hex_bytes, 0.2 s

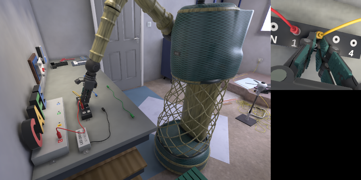R -339 447 746, -35 93 -12, -40 -3 92, 12. Base. Camera 516, -1 46 89, 100 2 0

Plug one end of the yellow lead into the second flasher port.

7EC7FE834800800800FFC800800800
